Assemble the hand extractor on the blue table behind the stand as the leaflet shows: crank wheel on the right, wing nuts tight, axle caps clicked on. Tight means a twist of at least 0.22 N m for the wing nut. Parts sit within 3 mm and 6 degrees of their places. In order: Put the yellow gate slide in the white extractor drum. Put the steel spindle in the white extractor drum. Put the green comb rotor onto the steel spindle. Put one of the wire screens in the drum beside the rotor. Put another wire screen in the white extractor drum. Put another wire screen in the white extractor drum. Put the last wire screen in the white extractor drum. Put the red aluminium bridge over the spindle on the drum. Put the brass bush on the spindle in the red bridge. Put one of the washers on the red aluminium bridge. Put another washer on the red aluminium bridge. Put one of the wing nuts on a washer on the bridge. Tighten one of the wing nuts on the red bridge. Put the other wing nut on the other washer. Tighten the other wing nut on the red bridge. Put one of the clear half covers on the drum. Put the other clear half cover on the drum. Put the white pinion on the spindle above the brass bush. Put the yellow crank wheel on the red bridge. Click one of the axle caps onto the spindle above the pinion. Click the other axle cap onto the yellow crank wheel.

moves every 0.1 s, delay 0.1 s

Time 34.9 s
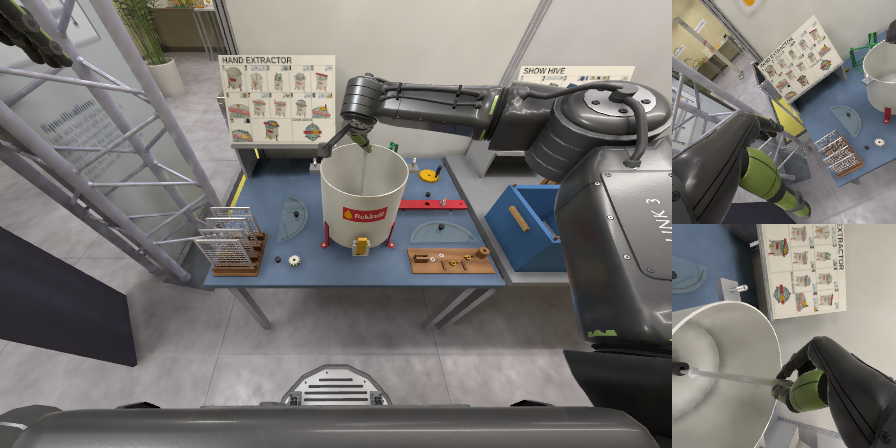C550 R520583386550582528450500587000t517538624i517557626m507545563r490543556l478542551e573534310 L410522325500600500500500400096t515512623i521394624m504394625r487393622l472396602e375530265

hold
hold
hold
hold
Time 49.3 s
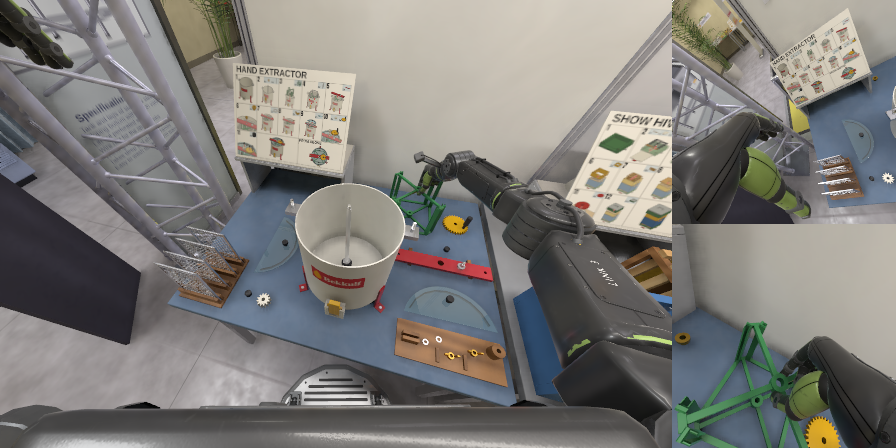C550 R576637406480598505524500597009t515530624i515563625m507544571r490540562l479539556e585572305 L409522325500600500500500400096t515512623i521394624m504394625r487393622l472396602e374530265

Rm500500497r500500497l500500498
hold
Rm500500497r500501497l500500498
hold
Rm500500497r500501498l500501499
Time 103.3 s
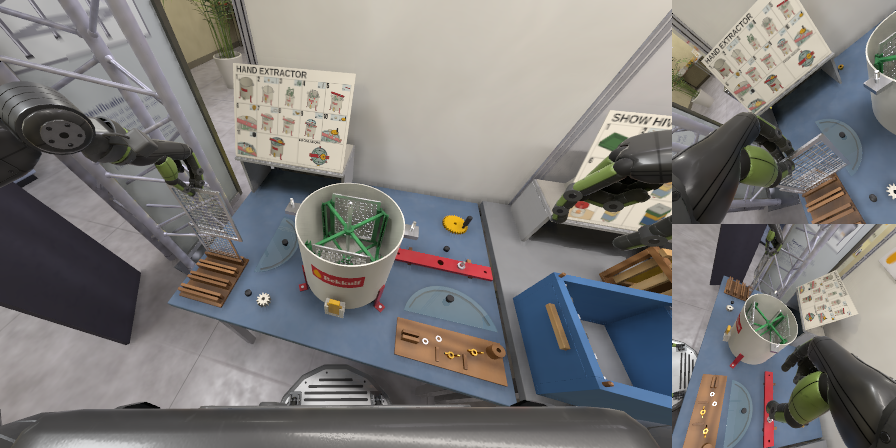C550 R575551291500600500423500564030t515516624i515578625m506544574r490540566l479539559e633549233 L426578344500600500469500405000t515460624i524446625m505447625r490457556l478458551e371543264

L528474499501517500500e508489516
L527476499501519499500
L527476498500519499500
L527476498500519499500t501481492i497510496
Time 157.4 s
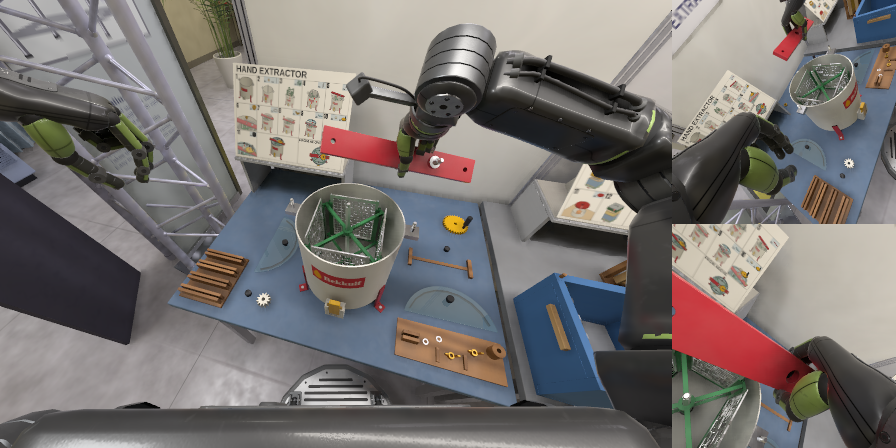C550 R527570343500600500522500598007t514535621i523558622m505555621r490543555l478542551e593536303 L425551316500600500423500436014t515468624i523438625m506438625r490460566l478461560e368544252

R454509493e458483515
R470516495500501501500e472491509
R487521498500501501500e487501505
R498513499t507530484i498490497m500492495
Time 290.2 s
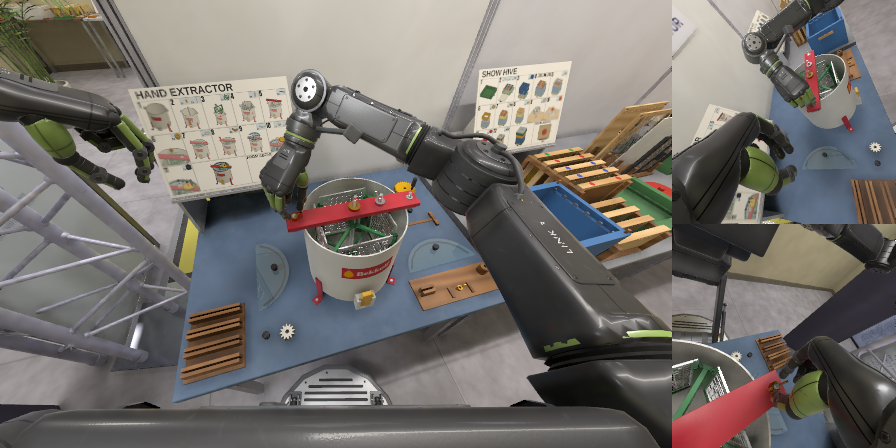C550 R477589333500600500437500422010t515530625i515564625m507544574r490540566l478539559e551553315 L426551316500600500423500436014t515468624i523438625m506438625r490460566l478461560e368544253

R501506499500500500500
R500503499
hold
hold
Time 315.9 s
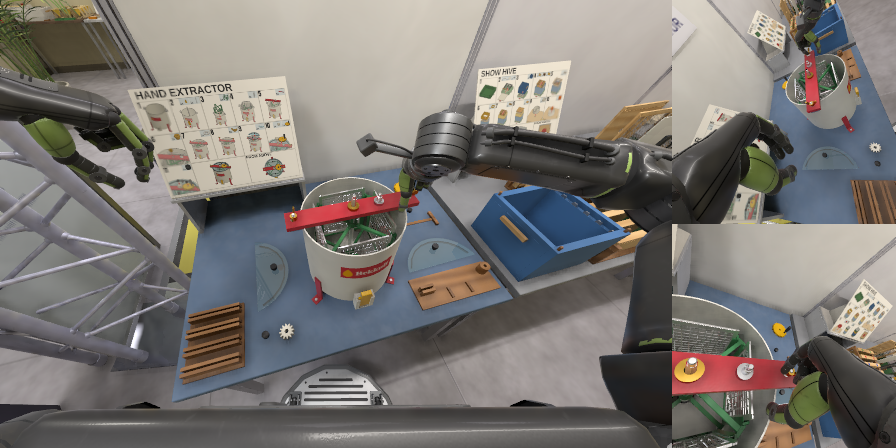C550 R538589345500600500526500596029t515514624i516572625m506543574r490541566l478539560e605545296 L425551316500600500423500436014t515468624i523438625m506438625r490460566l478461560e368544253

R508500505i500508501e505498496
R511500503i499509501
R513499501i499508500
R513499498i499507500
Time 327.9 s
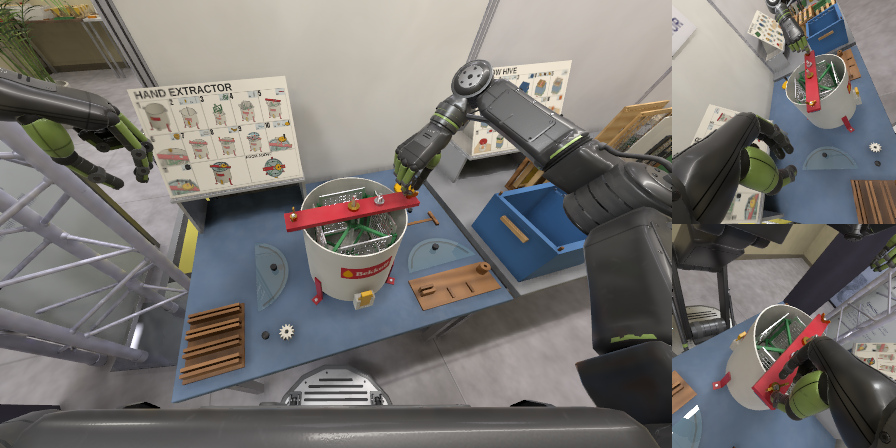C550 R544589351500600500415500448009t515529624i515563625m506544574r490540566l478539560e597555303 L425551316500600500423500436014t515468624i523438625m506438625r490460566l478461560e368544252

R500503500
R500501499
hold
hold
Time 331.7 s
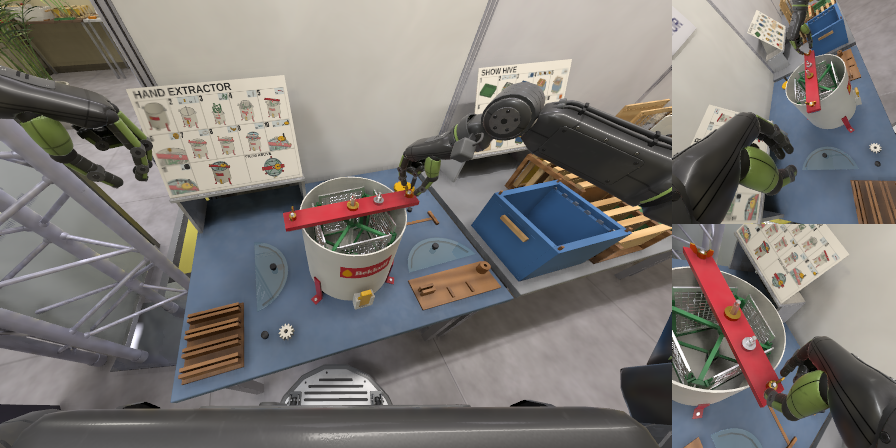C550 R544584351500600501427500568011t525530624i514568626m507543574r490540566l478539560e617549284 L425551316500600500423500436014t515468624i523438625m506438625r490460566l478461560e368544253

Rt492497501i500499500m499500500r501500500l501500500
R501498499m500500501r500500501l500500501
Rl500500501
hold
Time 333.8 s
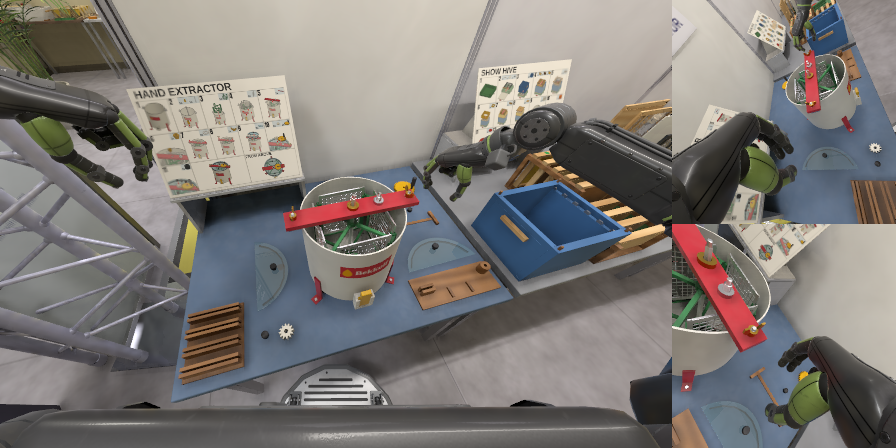C550 R570598358500600500434500575048t515516625i524578626m506579625r490540566l479539560e623555274 L425551316500600500423500436014t515468624i523438625m506438625r490460566l478461560e367544253

R534540507500504499500t500502500i500496500m500495500r500501500l500499500
R528543506501504499500i500499500m500499500r500500501l500499500
R522547504501504500500t501514497i500491499m500492498r500500499l500500499
R517549503500505500500t500502500i500499500m500499500r500499500l500501500
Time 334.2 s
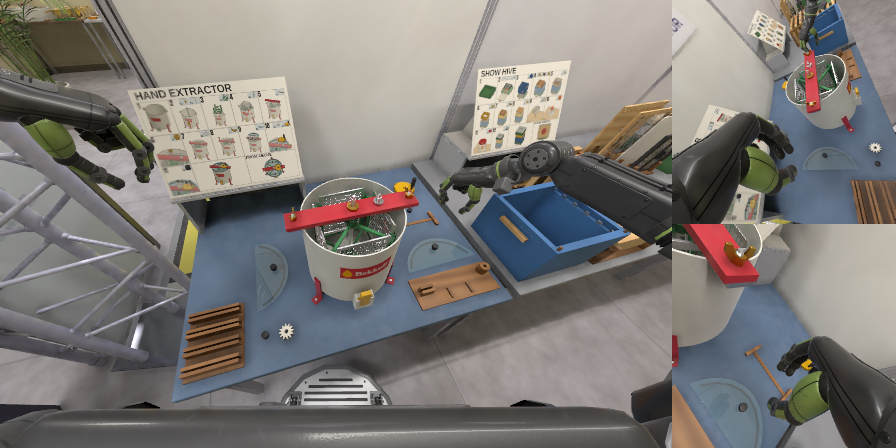C550 R584617362500600500439500579039t515520624i524574625m506574625r490540566l479538560e624562273 L425551316500600500423500436014t515468624i523438625m506438625r490460566l478461560e367544253

R512550502500505500500t501511498i499494499m500494499r500500498l500501499
R509551501501504499500t499493501i500504500m500503501r500500501l500500501
R505552500501504499500e492517506
R503552499501504500500t499492501i501504501r500500501
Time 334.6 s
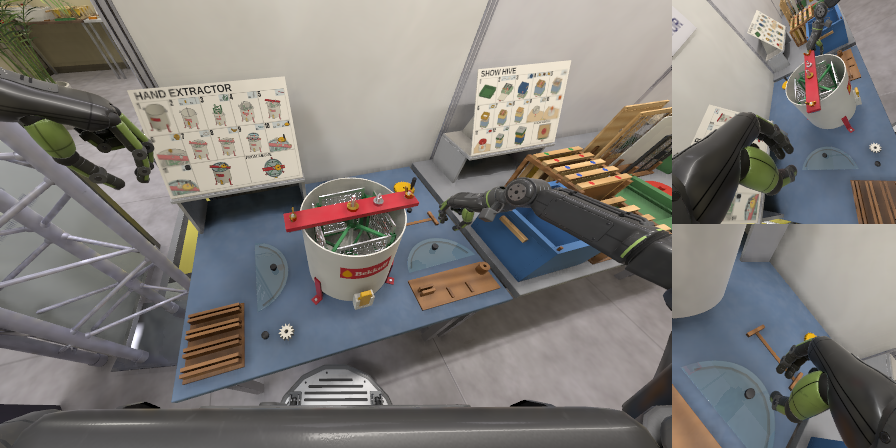C550 R589640363500600500444500583030t515526624i523571625m506571624r490540566l478539559e621570275 L425551316500600500423500436014t515468624i523438625m506438625r490460566l478461560e367544253

R501546499501503500500
R500538499500503500500
R500524499
R500509499
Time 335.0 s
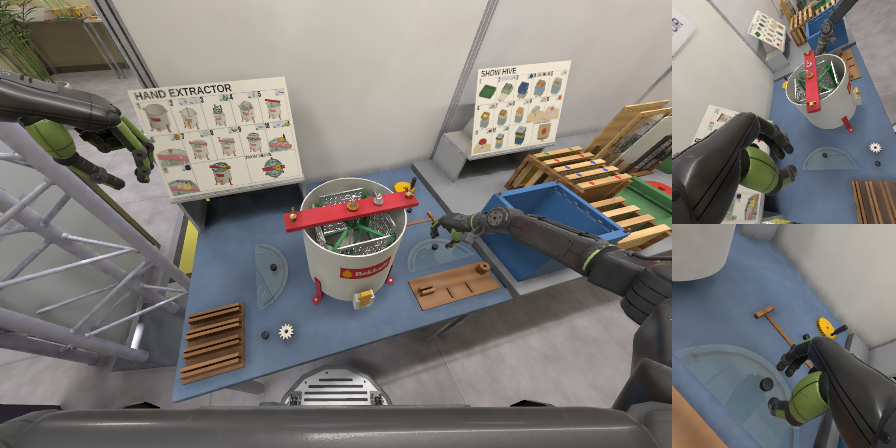C550 R590658363499600500448500586038t515521624i524573626m506574625r490540566l478539560e617577277 L425551316500600500423500436014t515468624i523438625m506438625r490460566l478461560e367544253

hold
hold
hold
hold
R497504500t500505501i500494500m500496501
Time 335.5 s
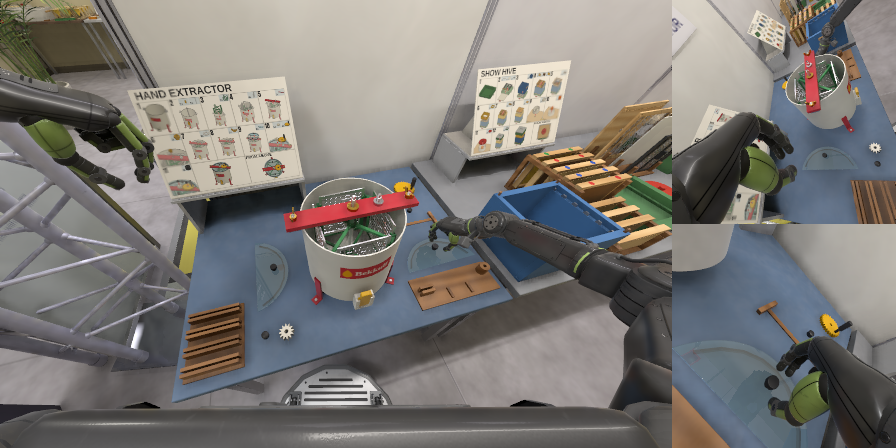C550 R590660363500600500449500586038t515521624i524573626m506574625r490540566l478539560e616579277 L425551316500600500423500436014t515468624i523438625m506438625r490460566l478461560e367544253

R495510501t500505501
R496512501500501499500t500505500i500494500m500495500
R498510500t500507500i500494500m500494500
R500506499i500494500m500494500
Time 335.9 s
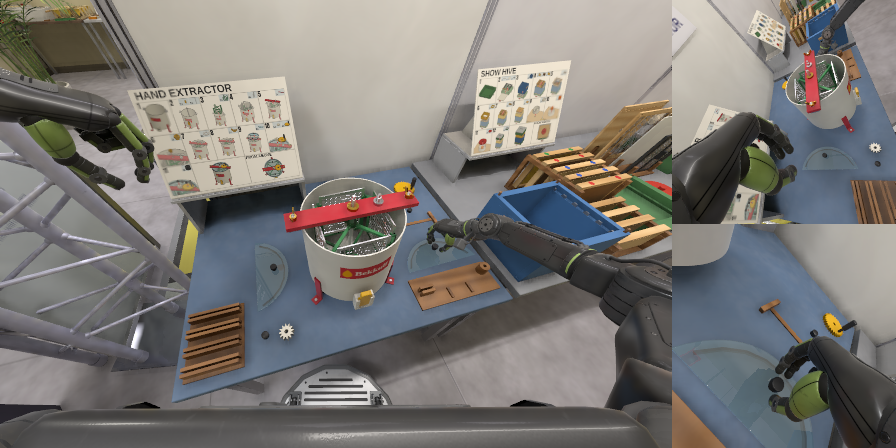C550 R588665364500600500450500586027t515526625i524567626m506569626r490540566l478539560e614581279 L425551316500600500423500436014t515468624i523438625m506438625r490460566l478461560e367544253

Rt500505500i500494500m500495500
Rt500506500i500494500m500494500
Rt500501499i499499499m500494499
R500499499m500497499
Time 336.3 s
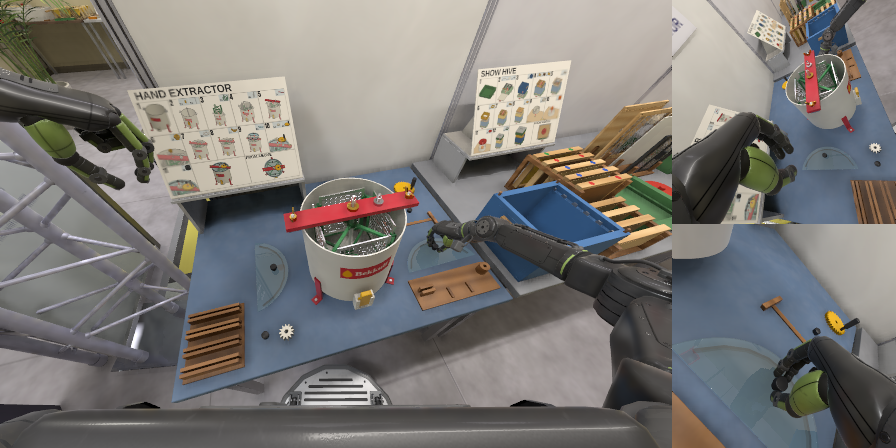C550 R588666364500600500450500586016t515531625i525561626m506562626r490540566l478539560e614582279 L425551316500600500423500436014t515468624i523438625m506438625r490460566l478461560e367544253

Rt501511497i499493498m500497498r500500499l501500499
Rt502518495i499491498m500496498r500500497l501500497
Rt502518495i499491498m500495498
Ri498491497m500494497r500500497l501500497
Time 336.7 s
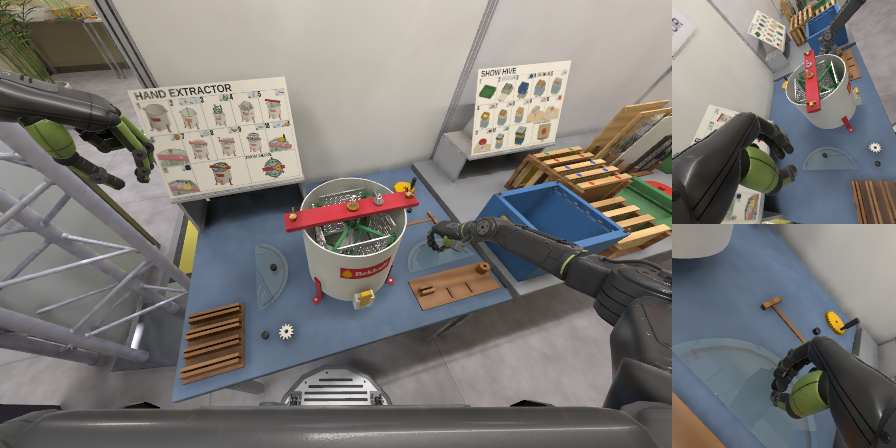C550 R588666364500600500450500586014t515532625i524561626m506561625r490540564l479539558e614582279 L425551316500600500423500436014t515468624i523438625m506438625r490460566l478461560e367544253

Rt501516495r500500497l501501497
Ri498490497r500500497
Rt501517495r500500497l500500498
Rr500500497l500500498
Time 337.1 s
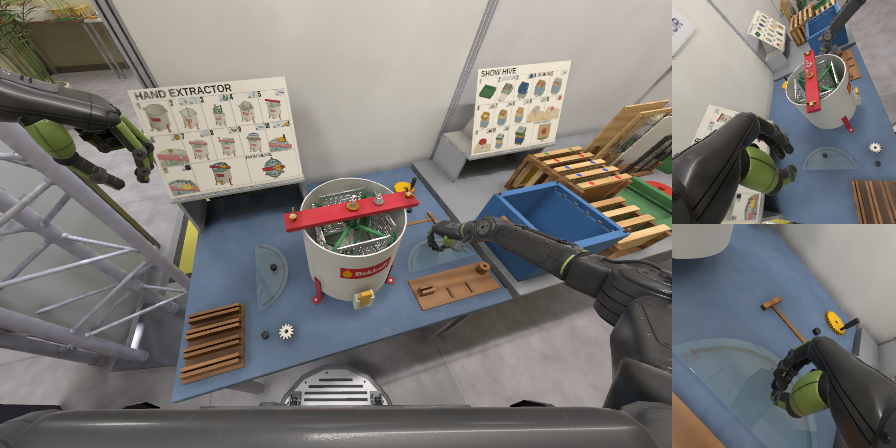C550 R588666364500600500450500586014t515532625i524561626m506560625r490540561l479540555e614582279 L425551316500600500423500436014t515468624i523438625m506438625r490460566l478461560e367544253

hold
hold
R499498499r500501498l500501499
hold
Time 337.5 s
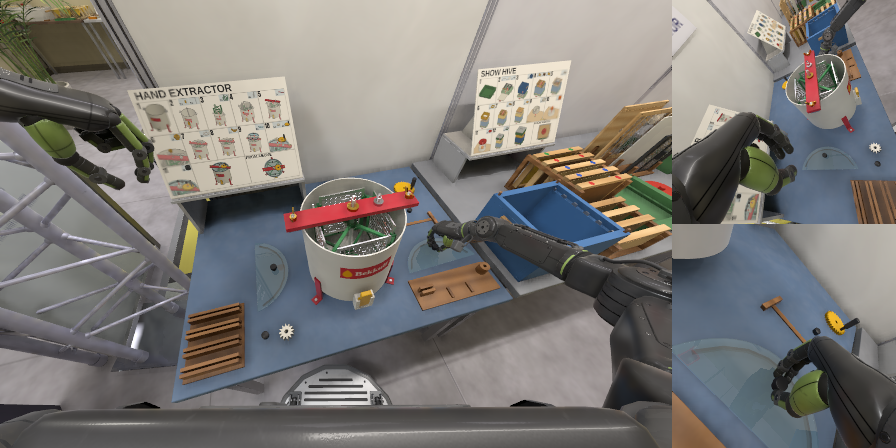C550 R588666364500600500450500586014t515532625i524561626m506561625r491540558l479540553e614582279 L425551316500600500423500436014t515468624i523438625m506438625r490460566l478461560e367544253

hold
Rt503516495r499501499l500501499
hold
R500492500t503518494m500493497r499502499
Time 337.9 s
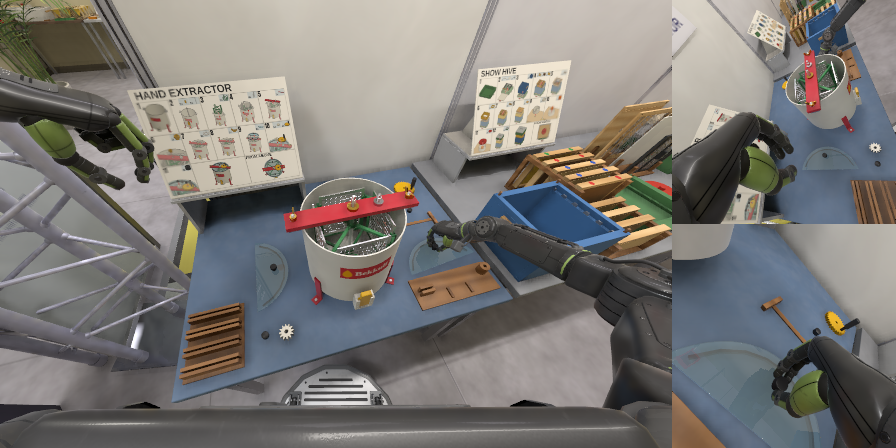C550 R588666364500600500450500586014t514532625i524560626m506561625r490541557l478541551e614582279 L425551316500600500423500436014t515468624i523438625m506438625r490460566l478461560e367544253

R500480500i498490497
R500466500e511479497
R501453499t503519494i498489496m499492497e514474495
R500446499t504521493i498488496m499491497e514473492
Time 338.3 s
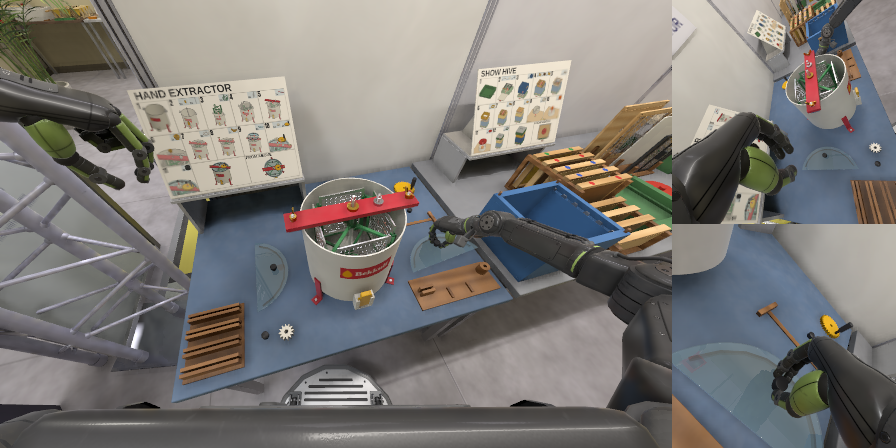C550 R588658364500600500450500586014t514532625i524560626m507561625r490543556l478542551e617577278 L425551316500600500423500436014t515468624i523438625m506438625r490460566l478461560e367544252

R500445500500500501500e512475491
R500445500t504522492
R500444500m500492496
R500444500
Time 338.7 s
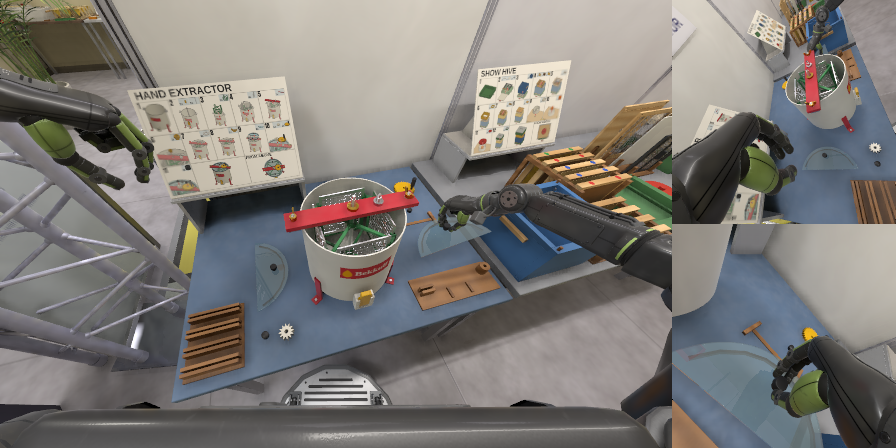C550 R588631364500600500449500586013t515533625i525560626m506560625r490543556l478542551e623563273 L425551316500600500423500436014t515468624i523438625m506438625r490460566l478461560e367544253

R499445500
R499445500500501500500
R499444499e502482499
R499445499e500481503
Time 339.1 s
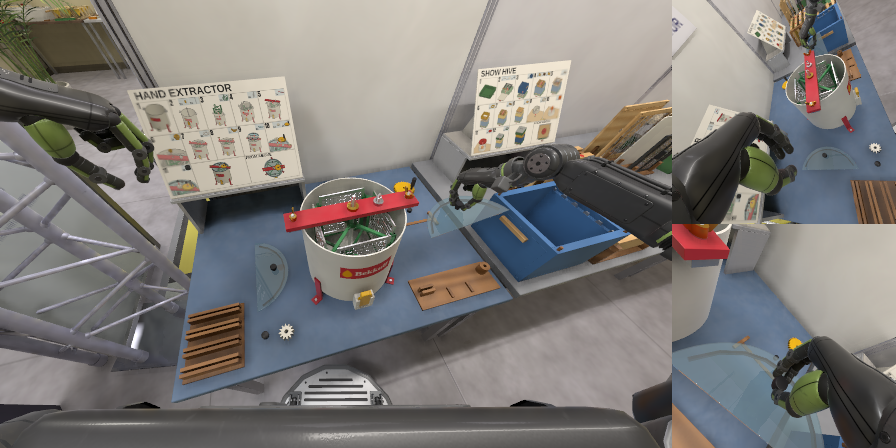C550 R588607364500600500450500587013t515533624i525560626m506560625r490543556l478542551e625556272 L425551316500600500423500436014t515468624i523438625m506438625r490460566l478461560e367544253

R497445500e498484505
R491446500e495485509
R485446500e493484512
R476451500e491482513
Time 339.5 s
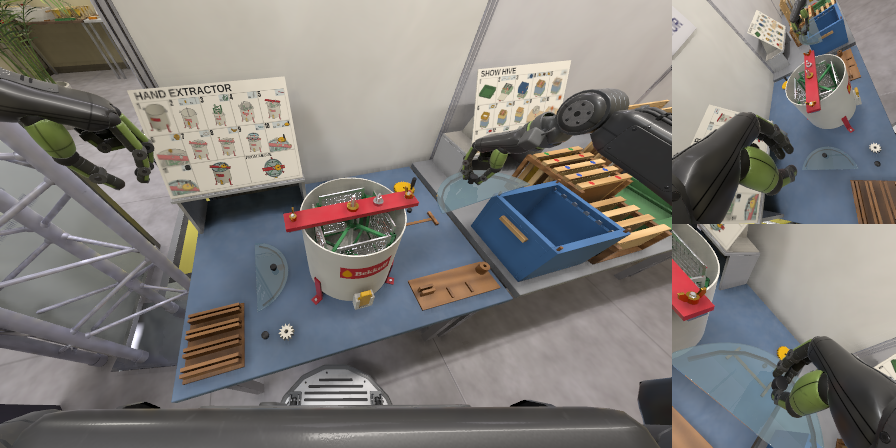C550 R586587364500600500450500586013t515533624i525560626m506560625r490543556l478542551e624551273 L425551316500600500423500436014t515468624i523438625m506438625r490460566l478461560e367544253

R467458500
R458467499
R451477500i497487495
R448488500
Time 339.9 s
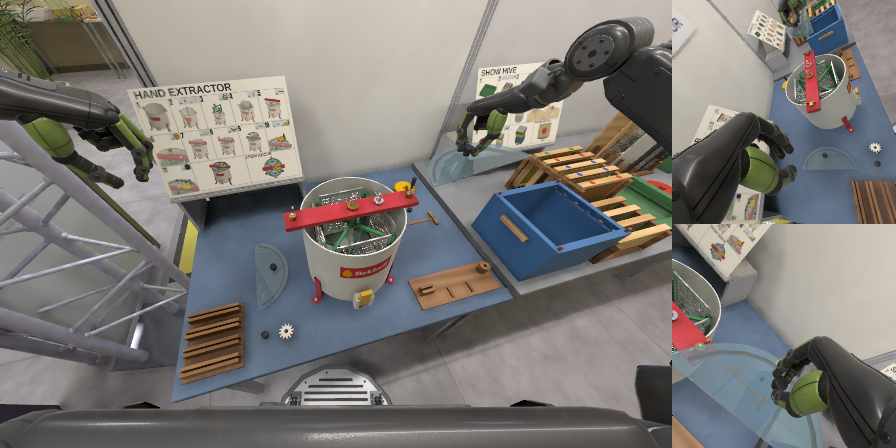C550 R570567364501600500450500586013t515533624i525560626m506560625r490543556l478542551e617542283 L425551316500600500423500436014t515468624i523438625m506438625r490460566l478461560e367544253

R447496500500501501500
R446501499
R446505499e477494522
R447507499e475493522
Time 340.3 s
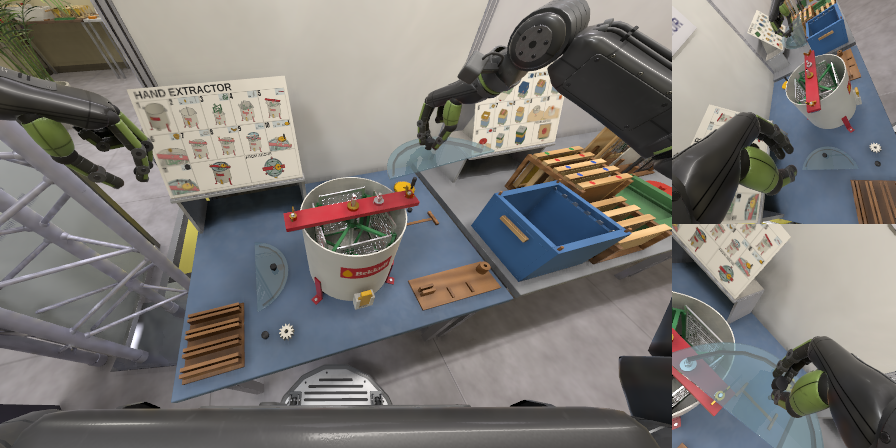C550 R546566364500600499450500587013t515533624i525560626m506560625r490543556l478542551e608540293 L425551316500600500423500436014t515468624i523438625m506438625r490460566l478461560e368544253

R447507499501500500500e472494522
R447509499
R448511499
R451516499
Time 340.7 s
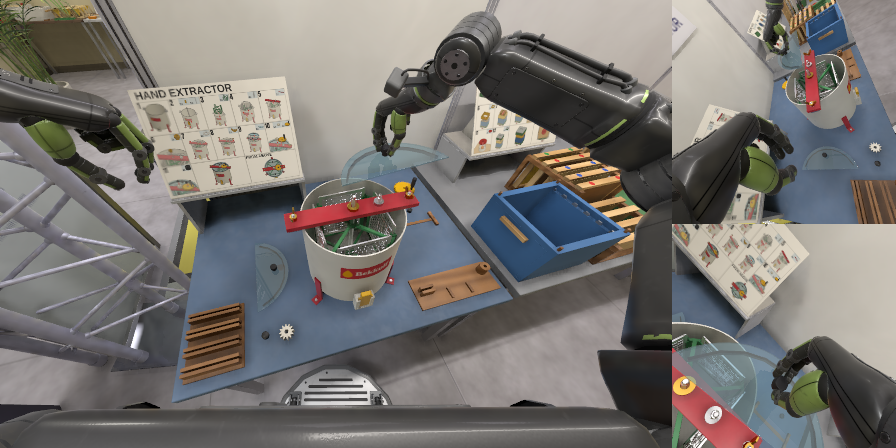C550 R522571364500600500450501587013t515533624i525560626m506560625r490543556l478542551e595539302 L425552316500600500423500436014t515468624i523438625m506438625r490460566l478461560e368544252

R456524499
R467529499
R484531498e490512506
R496523498
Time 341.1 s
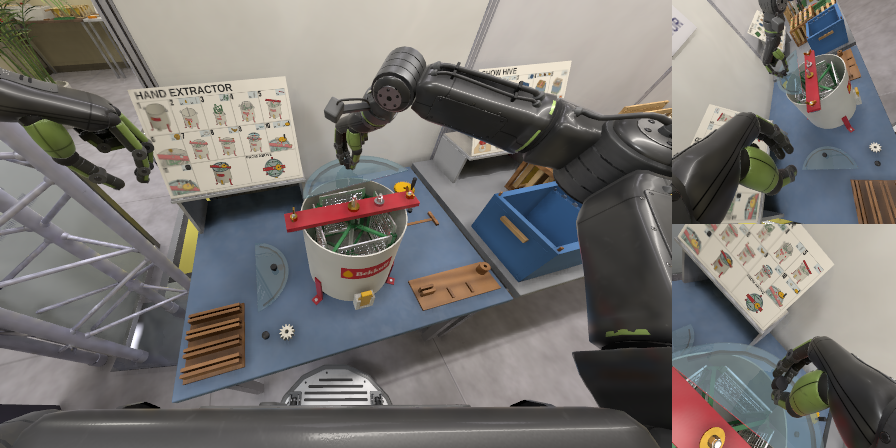C550 R505582364501600499450501587013t515533624i525560626m506560625r490543556l478542551e585543308 L425552316500600500423500436014t515468624i523438625m506438625r490460566l478461560e368544252

R501510498
hold
Rt505521493
hold
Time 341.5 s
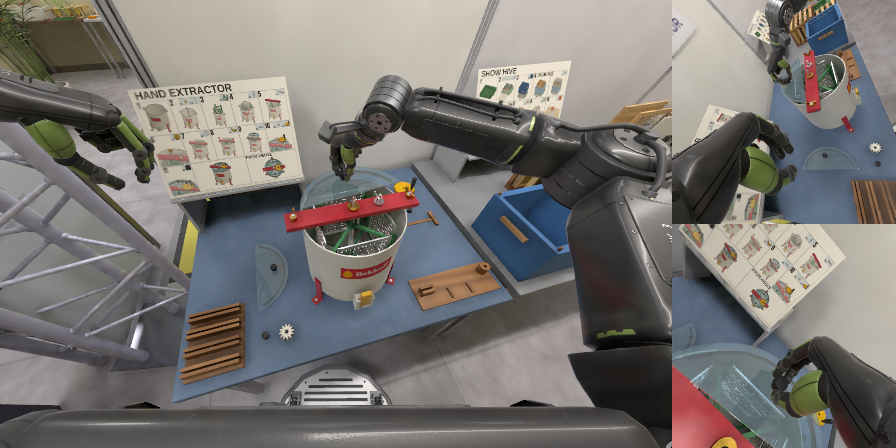C550 R504587364500600500451500587013t515533624i525560626m506560625r490543556l478542551e585545308 L425551316500600500423500436014t515468624i523438625m506438625r490460566l478461560e368544252

hold
R501499499
hold
R501500499500501500500
R500500498500502501500
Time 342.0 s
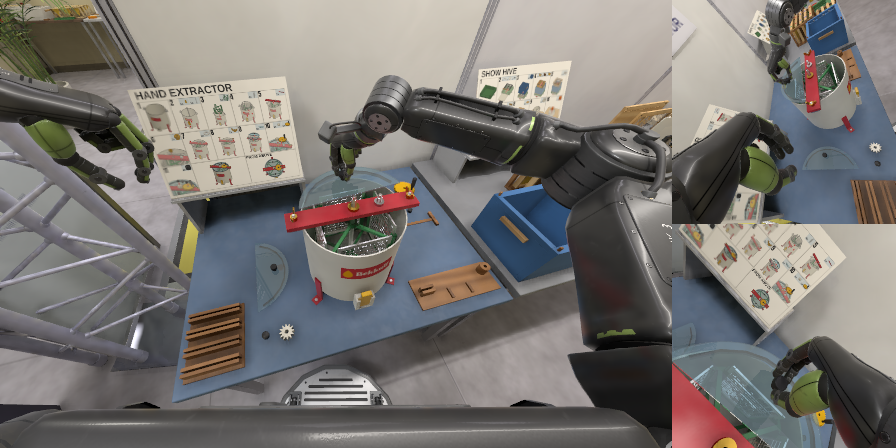C550 R504587364500600500450500587013t515532625i525560626m506560625r490543556l478542551e585545308 L425552316500600500423500436014t515468624i523438625m506438625r490460566l478461560e368544252

R500500498500502501500
R501500498500502500500
R500501498500503500500
R500501498500503501500
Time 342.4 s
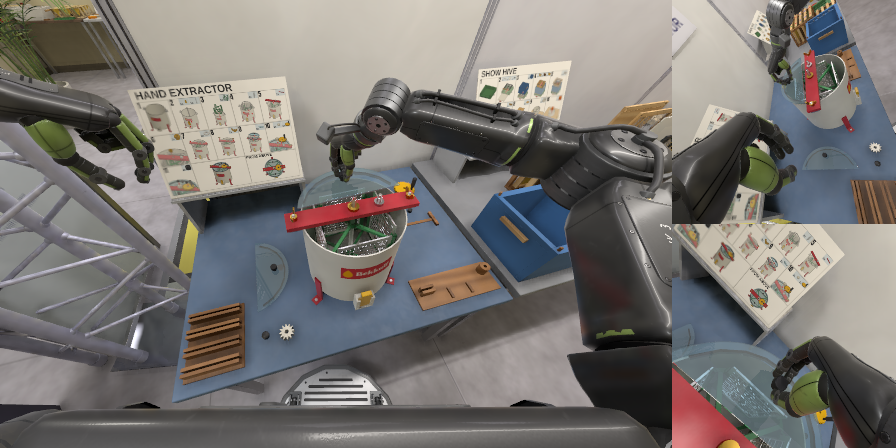C550 R504588364500600500454500589013t515532625i525560626m506560625r490543556l478542551e585545308 L425552316500600500423500436014t515468624i523438625m506438625r490460566l478461560e368544252

R500501498499502501500
R501500498499502500500
R500499498500502500500
R500499498
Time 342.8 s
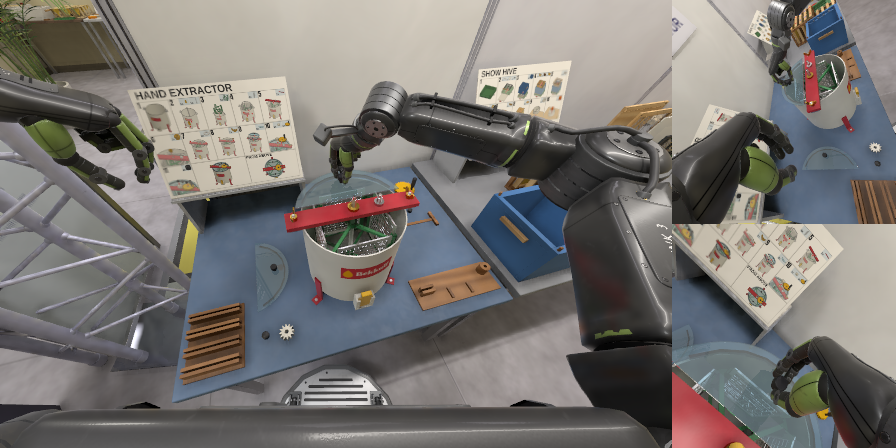C550 R504589363499600498457501590013t515532625i525560626m506560625r490543556l478542551e585545308 L425552316500600500423500436014t515468624i523438625m506438625r490460566l478461560e368544252

R501499499500501500500
R501500499i496486495m500493497
R501501498
R501502497
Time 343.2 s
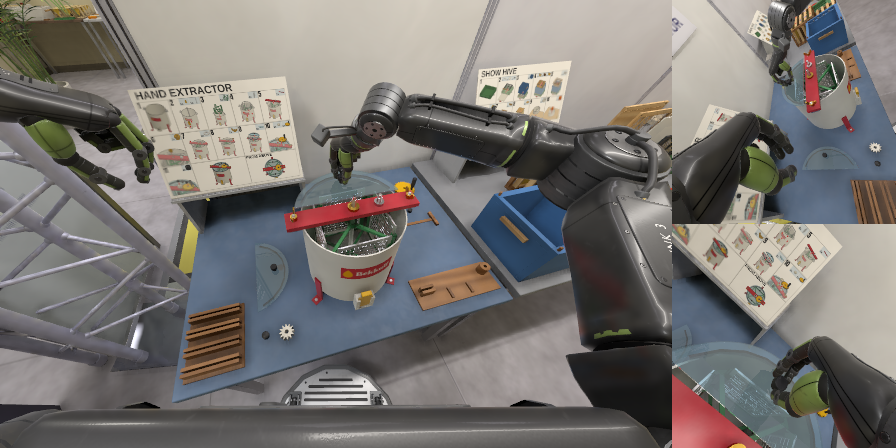C550 R503589363499600499458501591013t515532625i525560626m506560625r490543556l478542551e584545309 L425552316500600500423500436014t515468624i523438625m506438625r490460566l478461560e368544252

R502501496
R502500496
R502500497
R502501498
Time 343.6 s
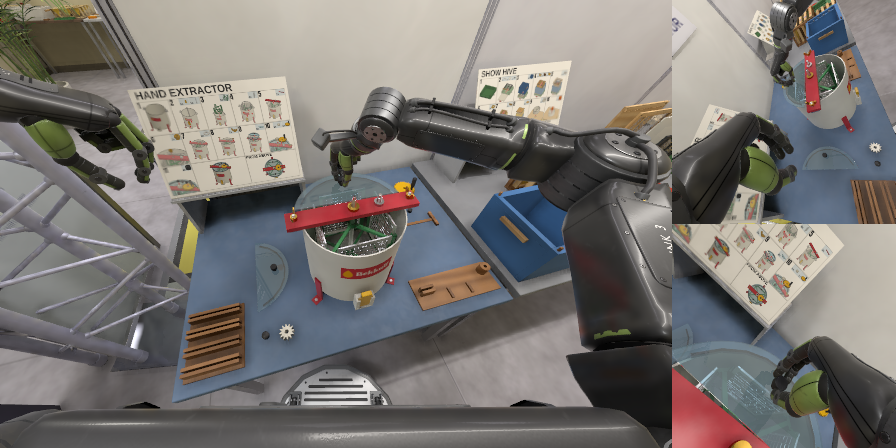C550 R504591362499600499458501591013t516533625i524561626m506560625r490543556l478542551e585546308 L425552316500600500423500436014t515468624i523438625m506438625r490460566l478461560e368544252

R501502498
R501503498
R501503499t503521492
R501498498
